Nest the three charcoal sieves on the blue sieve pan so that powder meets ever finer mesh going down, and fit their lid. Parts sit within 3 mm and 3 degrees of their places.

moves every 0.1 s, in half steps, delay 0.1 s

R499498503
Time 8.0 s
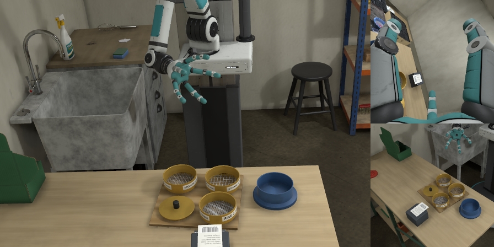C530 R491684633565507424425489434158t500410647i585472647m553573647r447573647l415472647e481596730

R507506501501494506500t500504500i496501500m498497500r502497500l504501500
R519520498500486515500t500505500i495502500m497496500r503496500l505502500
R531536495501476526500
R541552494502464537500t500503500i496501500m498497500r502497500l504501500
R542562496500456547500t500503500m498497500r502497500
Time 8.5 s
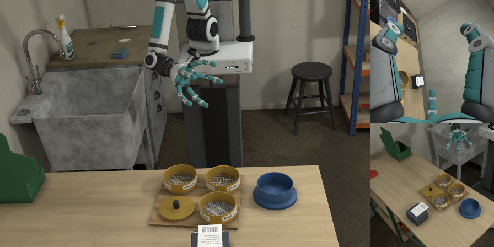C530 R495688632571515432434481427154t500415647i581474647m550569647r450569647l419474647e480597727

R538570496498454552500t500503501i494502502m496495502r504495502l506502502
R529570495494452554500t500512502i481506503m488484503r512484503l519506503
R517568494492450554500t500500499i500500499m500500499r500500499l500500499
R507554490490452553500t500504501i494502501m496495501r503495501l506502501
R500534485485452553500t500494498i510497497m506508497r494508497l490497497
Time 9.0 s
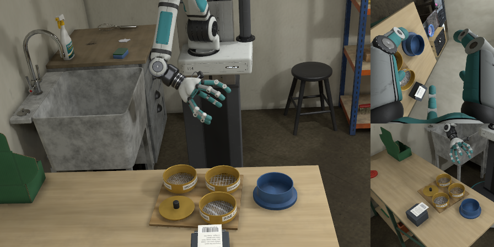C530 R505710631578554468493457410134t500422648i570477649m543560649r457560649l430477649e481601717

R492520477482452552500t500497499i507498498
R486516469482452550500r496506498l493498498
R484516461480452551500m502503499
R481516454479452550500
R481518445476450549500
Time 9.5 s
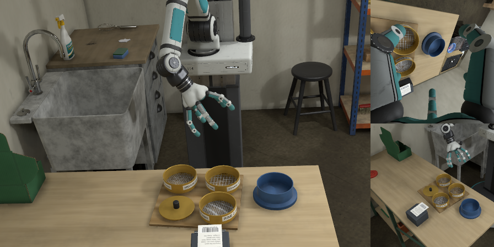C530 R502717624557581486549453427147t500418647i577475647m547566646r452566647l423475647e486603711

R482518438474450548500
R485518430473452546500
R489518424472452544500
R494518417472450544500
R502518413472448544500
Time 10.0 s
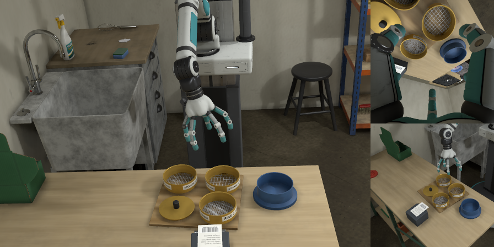C530 R496723603520596482594476476147t500418646i578475646m548566646r452566646l422475647e491609702

R509518414470452540500
R516518420472456535500
R516514435478464528500
R514510454483476521500
R509504476490486511500
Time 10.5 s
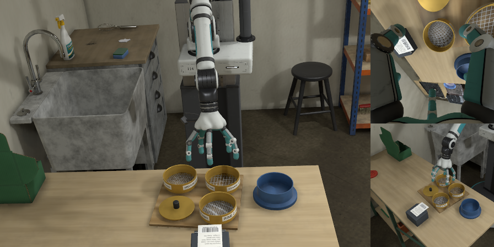C530 R499728580499593464598508519147t500418646i578475646m548566646r452566646l422475647e498618692

R503500492
hold
hold
R498498505498500501500
hold
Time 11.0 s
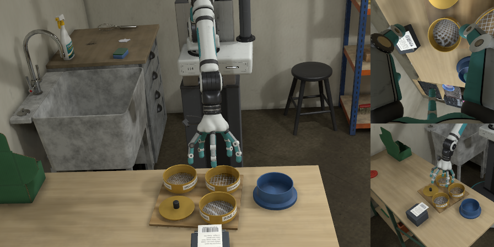C530 R500729578498592461597512523147t500418646i578475646m548566646r452566646l422475647e499620691

R499500503
R498508501e499512498
R498522501e499526498
R497536503e499538498
R497546503e500546496
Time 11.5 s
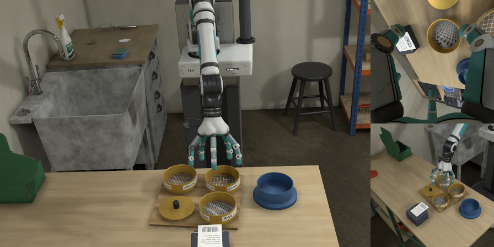C530 R500731578497592461597513523147t500418646i578475646m548566646r452566646l422475647e499622691

R497548503e500548496
R499544503e500546496
R499536503e499542498
R499536503e499542498
R498538501e499544498
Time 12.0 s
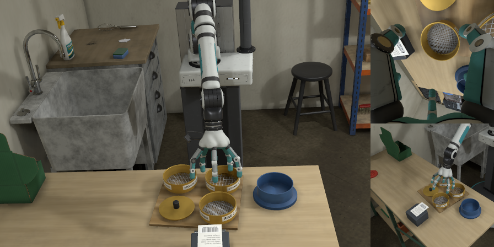C530 R500745578497592461597513523147t500418646i578475646m548566646r452566646l422475647e499634690

R498538501e499544498
R497530503e498540501
R497518503e499532503
R499506503
hold
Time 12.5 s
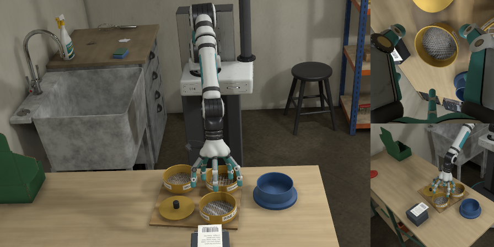C530 R500753578497592461597513523147t500418646i578475646m548566646r452566646l422475647e499644691

hold
hold
hold
R497512493502500499500
R496526482505500497500
R496544478510500498500
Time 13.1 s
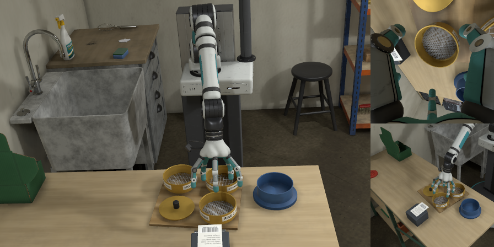C530 R500754578497592461597513523147t500418646i578475646m548566646r452566646l422475647e499646690

R497556479511500499500
R497562488508500498500
R499558498
R499546503
R499532503
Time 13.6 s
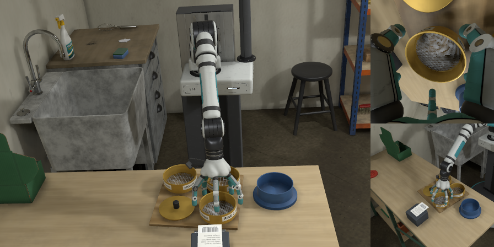C530 R499770573499595469597509524147t500418646i578475646m548566646r452566646l422475647e499658681

R499514503
hold
R497498503
hold
hold
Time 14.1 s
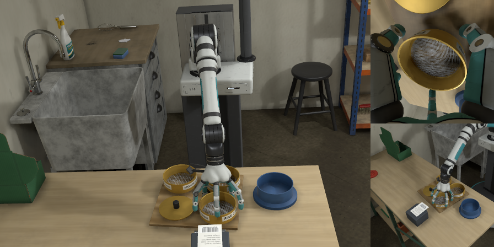C530 R499774573499595468597509524147t500418646i578475646m548566646r452566646l422475647e499660680

hold
hold
R497496503
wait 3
Rt500514502i487504502m492489502r508489502
hold
Rt500512501i488504502m493490502r507490502
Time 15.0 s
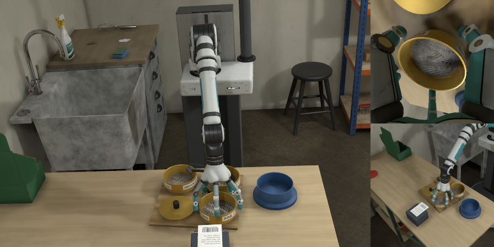C530 R499774573499595468597509524135t500425648i572476647m544561647r455562648l422475647e499660680

Rt500509500i492503500m495493500r505493500
Rt500509500i491503500m494491500r507490500
Ri491503500
Rr507491501
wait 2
R499480503
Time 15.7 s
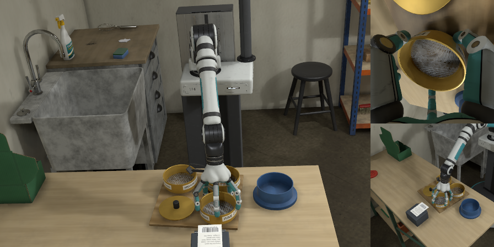C530 R499774573499595468597509524126t500429648i566479648m541557648r457558648l422475647e499660680

R502460504
R510438507
R524428513
R546430523500494500500
R566442529500490500500
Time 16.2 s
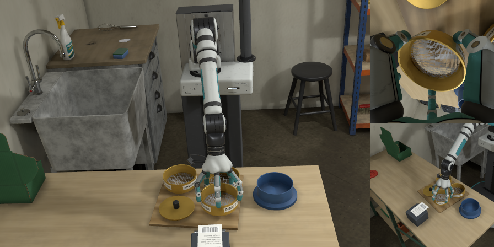C530 R502763574499595468597509524126t500429648i566479648m541557648r457558648l422475647e500654684

R578460534500486500500
R584474538500480500500
R587484539500478500500
R587488539502478499500
R588494538502480499500
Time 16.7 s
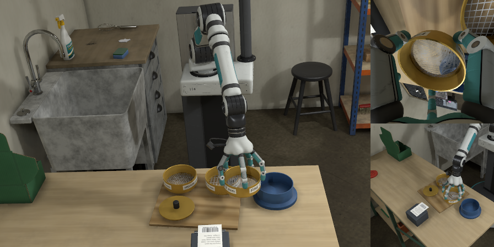C530 R524754583503595468592510538126t500429648i566479648m540557648r457558648l422475647e508645692

R586496537499482498500
R578500534499486498500
R568502532500492500500
R551504525500496500500
R536504516
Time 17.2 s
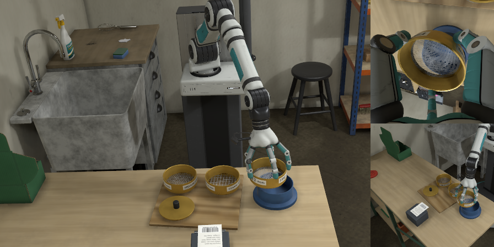C530 R547754592508595469586510551126t500429648i566479648m540557648r457558648l422475647e516642696

R518502509
hold
hold
R497506503
R496516506502500499500
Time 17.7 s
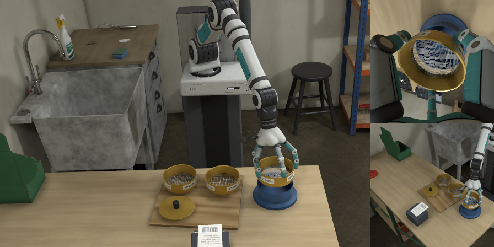C530 R552755594508595469585509552126t500429648i566479648m540557648r457558648l422475647e518642696

R496520506
R497516503
R497514503
R499512503
R499510503
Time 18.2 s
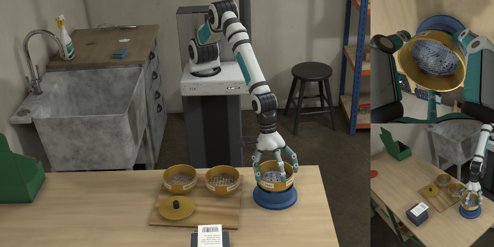C530 R552760595508595470585509552126t500429648i566479648m540557648r457558648l422475647e519644694

R499510503
R499510503
R498508501
hold
R497500503
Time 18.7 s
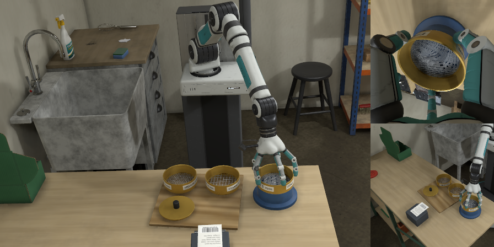C530 R552764595508595470585509552126t500429647i566479648m540557648r457558648l422475647e519646693

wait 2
Rt500504500i496501500m498496500r504496501
R499498503t500501500i501500500m501500500r501500500
R499496503t500499500r500501500
R497492503i501500500m501501500r500501500l499500500
R495476503t500499500i501500500r500501500l498499500
R489460505t500499500m501501500r499501500l498499500
R467454513t500495500i505498500m503505500r497504500l495498500
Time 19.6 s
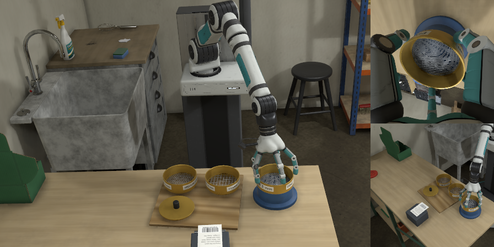C530 R552762595508595470585509552130t500427647i567478648m541558647r456560647l421475646e519645694

R439456522t500492500i509497500m506507500r496506500l495498500
R418464527498506501500i509497499m505507499l497499500
R407474532498510501500t500496499m504504499r499503499l501500500
R405484533498514501500i503499499m502502499l502501500
R403490534497518499500l503501500
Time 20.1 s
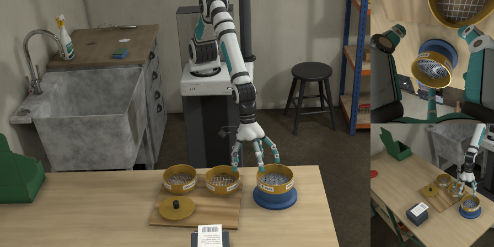C530 R532752601507595469588510547146t500419647i576475647m547565647r452566647l417473646e510635702

R403496534496520500500m501501500l502501500
R403496534496522502500i501500500l502501500
R403498534496524502500l502501500
R403500534496526500500l502501500
R404502536496524502500
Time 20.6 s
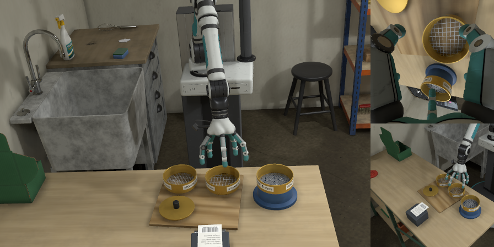C530 R505751610500593464596511528148t500418646i578475647m548566647r452566647l421474647e501628711

R404500536496522502500
R403502534496520502500
R403504534498518501500
R409506531498512501500
R420508528498508501500
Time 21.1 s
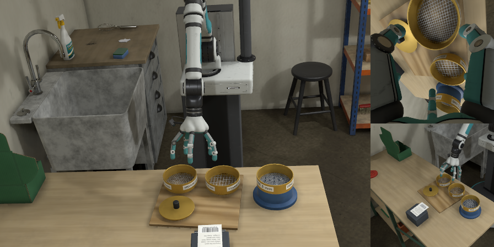C530 R479752619493592462599511509148t500418646i578475647m548566647r452566647l422475647e493625717

R439508522
R457506516
R477504508
R494500505
hold
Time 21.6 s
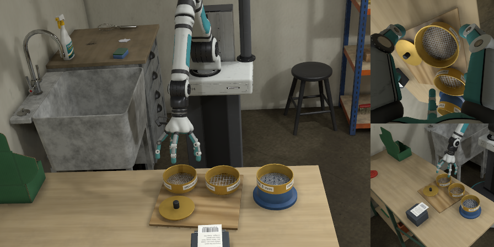C530 R467754623492592462599512506148t500418646i578475647m548566647r452566647l422475647e488624718

hold
R496510491502500499500
R493524481505500497500
R494542478510500498500
R494554483514500498500
